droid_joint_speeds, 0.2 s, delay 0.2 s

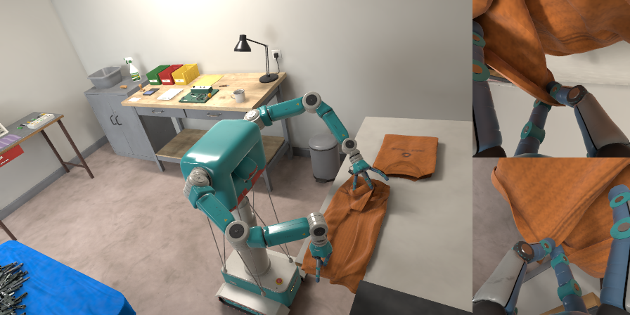R joints 67 40 -52 65 71 -93 27, 580 -270 857, 0 0 -100, 100 10 0, 0, tips 0 -3 123, 76 0 122, 0 6 128, -85 0 118. L joints 96 49 -121 78 8 5 70, 660 183 896, 58 -51 -63, -2 77 -64, 0, tips 0 2 123, 84 0 118, 0 -6 128, -75 0 122. Torso joints 414. Base. Camera 968 -1074 2000, -54 65 -54, 84 50 -23

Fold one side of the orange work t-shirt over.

[0.00, -0.12, -0.03, -0.26, -0.05, 0.11, -0.13, 1.00, 0.000, 0.000, 0.000, 0.000, 0.000, 0.000, 0.000, 0.000, 0.000, 0.000, 0.000, 0.000, -0.16, -0.28, -0.08, -0.42, 0.24, 0.12, 0.28, 1.00, 0.000, 0.000, 0.000, 0.008, 0.000, -0.003, 0.000, 0.000, 0.000, 0.000, 0.000, 0.000, 0.000, 0.000, 0.000, 0.00]
